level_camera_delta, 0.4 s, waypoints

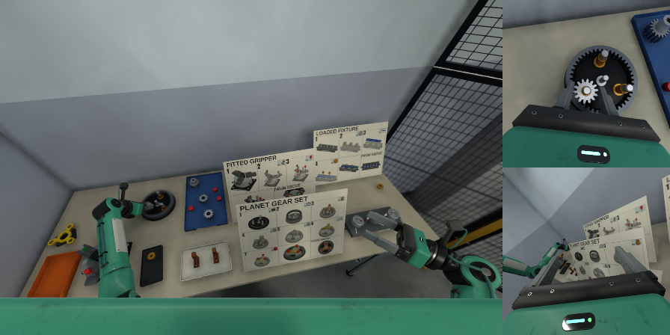R 341 504 232, -79 10 61, 58 43 69, 110. L -509 790 461, 11 82 57, 98 1 -21, 46. Base. Camera 833, 0 75 67, 100 0 0

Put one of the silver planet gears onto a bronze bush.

R499500501500500500500 L500501500499501500515 B500500499
